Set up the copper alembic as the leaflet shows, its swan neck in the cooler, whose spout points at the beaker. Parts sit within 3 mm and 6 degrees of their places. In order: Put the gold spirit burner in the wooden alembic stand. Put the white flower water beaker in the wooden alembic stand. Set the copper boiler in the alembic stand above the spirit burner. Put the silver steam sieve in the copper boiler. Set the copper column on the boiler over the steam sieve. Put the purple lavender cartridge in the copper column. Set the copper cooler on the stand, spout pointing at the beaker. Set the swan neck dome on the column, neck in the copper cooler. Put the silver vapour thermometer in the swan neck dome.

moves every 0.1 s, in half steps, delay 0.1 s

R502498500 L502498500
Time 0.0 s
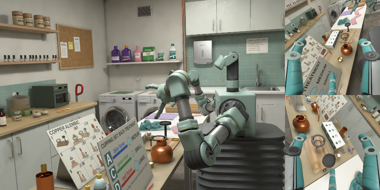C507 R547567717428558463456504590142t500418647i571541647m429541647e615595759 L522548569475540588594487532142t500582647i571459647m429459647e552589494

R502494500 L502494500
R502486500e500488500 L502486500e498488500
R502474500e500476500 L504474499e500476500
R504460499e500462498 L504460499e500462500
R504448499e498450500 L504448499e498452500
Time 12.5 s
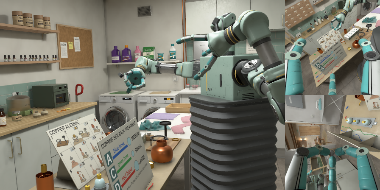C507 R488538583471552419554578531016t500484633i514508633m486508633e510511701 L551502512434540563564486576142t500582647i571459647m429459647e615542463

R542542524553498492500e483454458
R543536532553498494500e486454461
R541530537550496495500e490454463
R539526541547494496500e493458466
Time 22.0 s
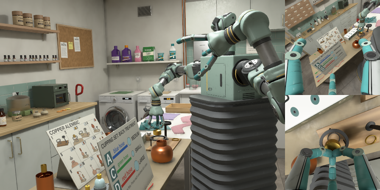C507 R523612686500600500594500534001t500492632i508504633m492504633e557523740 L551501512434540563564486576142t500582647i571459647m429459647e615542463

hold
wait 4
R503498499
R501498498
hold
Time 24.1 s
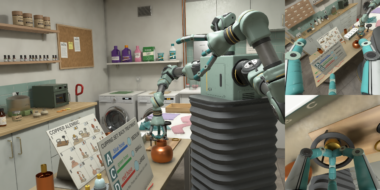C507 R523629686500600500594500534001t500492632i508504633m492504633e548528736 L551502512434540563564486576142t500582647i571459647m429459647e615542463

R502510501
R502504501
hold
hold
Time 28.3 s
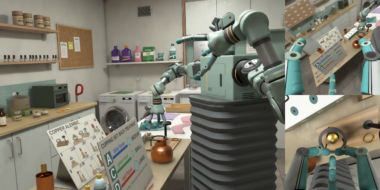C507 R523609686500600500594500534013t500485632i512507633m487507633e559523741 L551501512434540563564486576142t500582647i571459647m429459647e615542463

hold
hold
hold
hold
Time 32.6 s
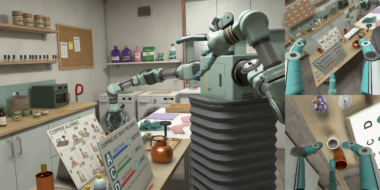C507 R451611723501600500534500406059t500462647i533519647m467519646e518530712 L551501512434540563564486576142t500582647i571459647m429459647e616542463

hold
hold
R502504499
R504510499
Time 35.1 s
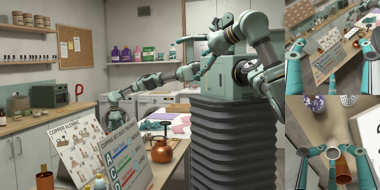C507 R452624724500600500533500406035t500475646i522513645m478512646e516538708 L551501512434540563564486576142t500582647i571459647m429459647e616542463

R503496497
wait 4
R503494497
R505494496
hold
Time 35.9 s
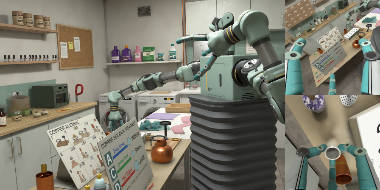C507 R452624723500600500533500406035t500475646i522513645m478512646e516538708 L551501512434540563564486576142t500582647i571459647m429459647e616542463

hold
hold
R502492499
R504486499
R505472497
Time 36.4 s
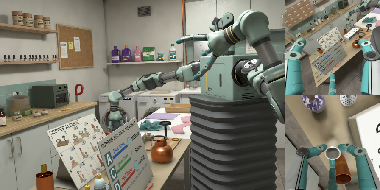C507 R452623723500600500533500406035t500475646i522513645m478512646e516537709 L551501512434540563564486576142t500582647i571459647m429459647e616542463

R511458495
R520436488
R528420482e533440547
R540404473
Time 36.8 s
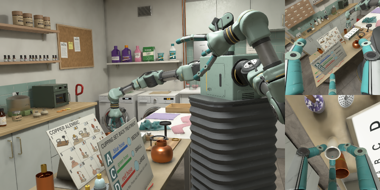C507 R454616722500600500533500406035t500475646i522513645m478512646e521530716 L551501512434540563564486576142t500582647i571459647m429459647e616542463

R551400466
R554408463
R552422463
R542444470
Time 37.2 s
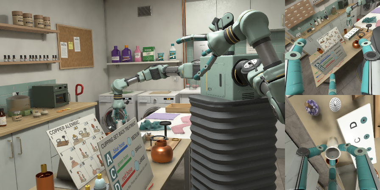C507 R462600716500600501533501406035t500475646i522513645m478512646e531521725 L551501512434540563564487576142t500582647i571459647m429459647e616542463

R529462478
R517480487
hold
hold
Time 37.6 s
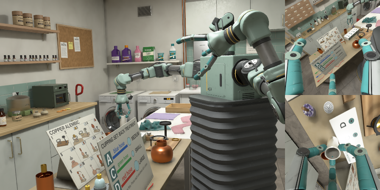C507 R466594713500600500533500406035t500475646i522513645m478512646e534520728 L551501512434540563564486576142t500582647i571459647m429459647e615542463

hold
hold
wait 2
B493499500
B481497500
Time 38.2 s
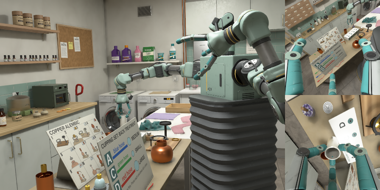C507 R466594713500600500533500406035t500475646i522513645m478512646e535520728 L551501512434540563564486576142t500582647i571459647m429459647e616542463

B467495500
B455493499
B445491499
B438490499
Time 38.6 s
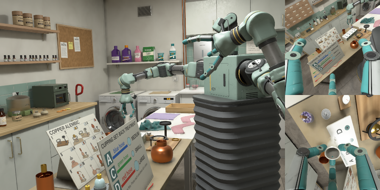C507 R479594720500600501533500406035t500475646i522513645m478512646e551521738 L563502519434540564564486575142t500582647i571459647m429459647e631541472

Ri480489490m520489490 B435490500
B435490499
B438490499
R497498497 B444491499
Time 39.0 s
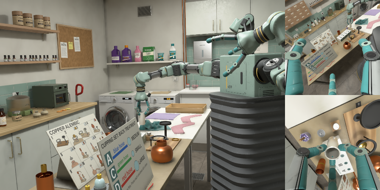C507 R503594734500600500533500406035t500475646i522513645m478512646e573520750 L587501533434540563564487575142t500582647i571459647m429459647e654542485

B454493500
B465495500
B478497500
hold
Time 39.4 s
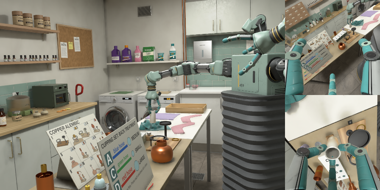C507 R519594743500600500533500406035t500475646i522513645m478512646e586520757 L603501542434540563564487575142t500582647i571459647m429459647e667542492

hold
hold
hold
hold
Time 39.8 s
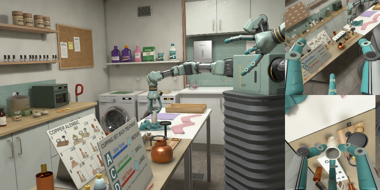C507 R518594742500600500533500406035t500475646i522513645m478512646e587520757 L602502541434541564564486575142t500582647i571459647m429459647e667542492

hold
hold
hold
hold
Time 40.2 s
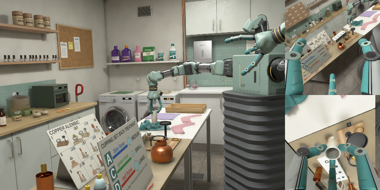C507 R520594743500600500533500406035t500475646i522513645m478512646e587520758 L604501542434540563564487575142t500582647i571459647m429459647e668542492

R506486492 L499500496
R517470487500502500500
R535442478
R550420470500504500500
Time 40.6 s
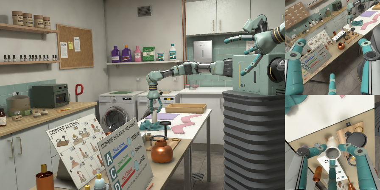C507 R521591742500600500533500405035t500475646i522513645m478512646e590520759 L603502542434540564564486575142t500582647i571459647m429459647e668542492

R563398458500504500500
R573388449500506500500
R583394440500506500500
R593410433499506498500
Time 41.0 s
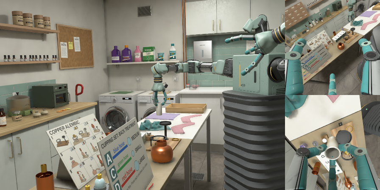C507 R531574735499600500530500405035t500475646i522513645m478512646e597519764 L604501542434540563564487575142t500582647i571459647m429459647e668542492

R606438425499506498500
R616462423499506498500
R616490424499506498500
R608512431499506498500
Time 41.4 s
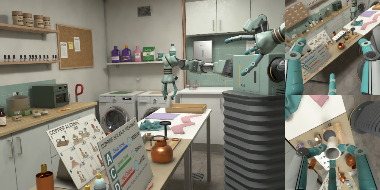C507 R549564722499600501526501404035t500475646i522513645m478512646e603520767 L603502542434540564564486575142t500582647i571459647m429459647e668542492

R583544448499506496500
R553572467499506496500
R518606491499506496500
R494628508498506499500
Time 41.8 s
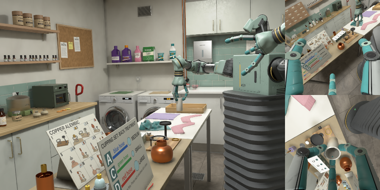C507 R563573714500600501523501403035t500475646i522513645m478512646e606522768 L604502542434540564564486575142t500582647i571459647m429459647e668542492

R479642520498506501500
R473644524499506502500
R473634524
R477616521501504502500
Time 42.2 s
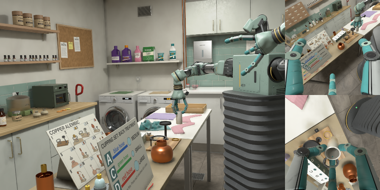C507 R559598716501600500519500402035t500475646i522513645m478512646e604524767 L603501542434540564564486575142t500582647i571459647m429459647e668542492

R484586517
R489558511
R495530505499502502500
hold
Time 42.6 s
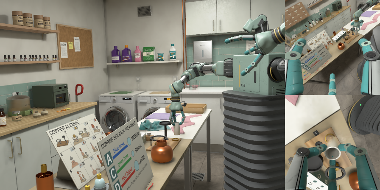C507 R556613719500600500518500402035t500475646i522513645m478512646e600525765 L603502542434540564564486575142t500582647i571459647m429459647e668542492

hold
R502496501500500500500
hold
hold
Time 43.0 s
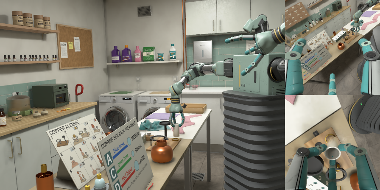C507 R556614719500600500517500401035t500475646i522513645m478512646e600525765 L603501542434540564564487575142t500582647i571459647m429459647e668542492

R498500501
R496504501
R495510504
R495514504502500499500
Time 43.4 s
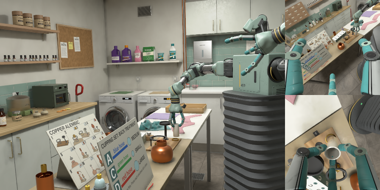C507 R555615719500600500517500401035t500475646i522513645m478512646e599525765 L603502542434540564564486575142t500582647i571459647m429459647e668542492

R495518505
R495520505
R497520503
R498518501
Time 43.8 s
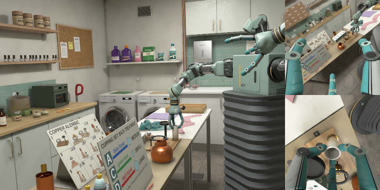C507 R554618720501600501517501401035t500475646i522513645m478512646e597525764 L603502542434540564564486575142t500582647i571459647m429459647e668542492

R500512500
R502508501
hold
hold
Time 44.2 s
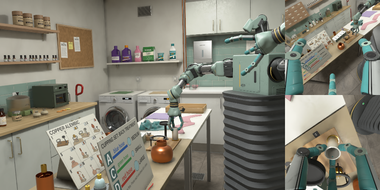C507 R553621720501600501517501401035t500475646i522513645m478513646e596526763 L603501542434540564564486575142t500582647i571459647m429459647e668542492

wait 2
Rt500508497i490494496m510495496
R502498499t500499500i499500500m501500500
Rt500498500i501501500m499501500
Rt500497500i502501500m498501500
Rt500497500i503502500m497501500
Rt500495500i505503500m494503500
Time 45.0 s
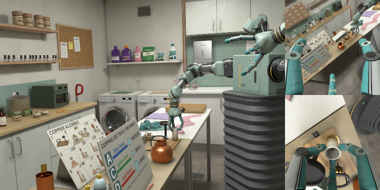C507 R553621720500600501517501401041t500471646i525514646m476514646e596526763 L603502542434540564564486575142t500582647i571459647m429459647e668542492

Rt500495500
hold
Rt500498501i501501501
hold
hold
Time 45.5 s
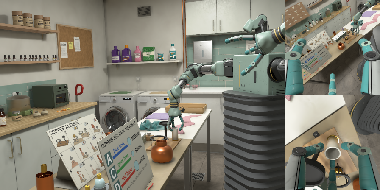C507 R553621720500600501517501401052t500466647i529517647m470517646e596526763 L603502542434540564564486575142t500582647i571459647m429459647e668542492

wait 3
R502498501
hold
R501498504
hold
R502498501
hold
hold
R502490499
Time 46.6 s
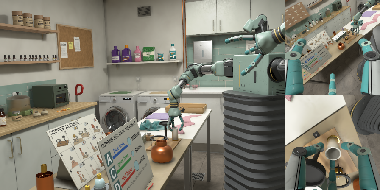C507 R553621721500600501517501401052t500466647i529517647m470517646e596526763 L603502542434540564564486575142t500582647i571459647m429459647e668542492

R502480499
R502460499501498502500
R501438498500496506500t500496500i504502500m497502501
R500416492501492510500t500488500i511506500m489506501
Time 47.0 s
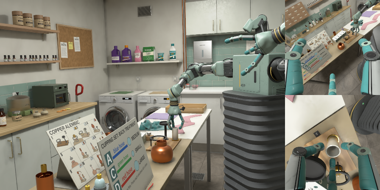C507 R553616721499600501518501402054t500465647i530518647m470517646e599525764 L603502542434540564564486575142t500582647i571459647m429459647e668542492

R497402480500490516500t500487500i512506500m489507500
R490410457500484521500
R481430431501482525500
R470460398501480527500m498501500
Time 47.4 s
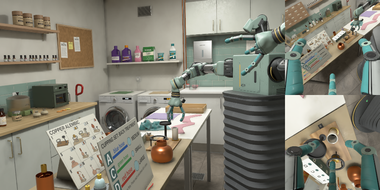C507 R551600714488599500526503403079t500452647i541523647m459524647e602523766 L604501542434540564564487575142t500582647i571459647m429459647e668542492

R461486374503478526500e398492447
R455502359502478522500e373492423
R453508353502478516500e363490403
R453510353504478507500
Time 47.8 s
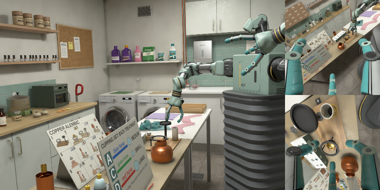C507 R543600691474597499537509408080t500452647i542523647m459524647e583522754 L603502542434540563564486575142t500582647i571459647m429459647e668542493

R453510353504478499500
R453510353506478490500
R453510353503478482500
R451508352504478476500
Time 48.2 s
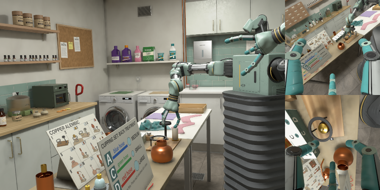C507 R535602665478598499549510414080t500452647i542523647m459524647e562521731 L603502542434540564564486575142t500582647i571459647m429459647e668542492

R449508354503480472500
R455506365503480474500
R462506384502482477500
R472504414500486484500
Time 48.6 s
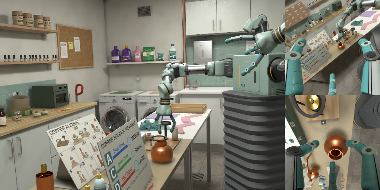C507 R527604641495600500561504421080t500452647i542523647m459524647e551522705 L603502541434540564564486575142t500582647i571459647m429459647e668542492

R482502443499492488500
R492500471498496494500
hold
R501498502
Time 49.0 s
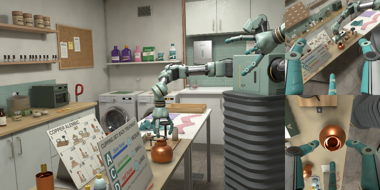C507 R525604633500600500564500423080t500452647i542523647m459524647e549524696 L604502541434540564564486575142t500582647i571459647m429459647e668542492

hold
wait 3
R501498504
R500498506
hold
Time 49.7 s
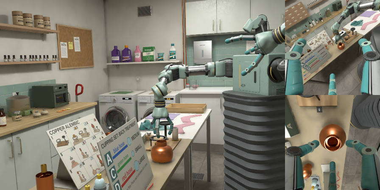C507 R525604633500600500564500423080t500452647i542523647m459524647e549524696 L603502541434540564564486575142t500582647i571459647m429459647e668542492

hold
hold
R502502501
R502510501
R502522501
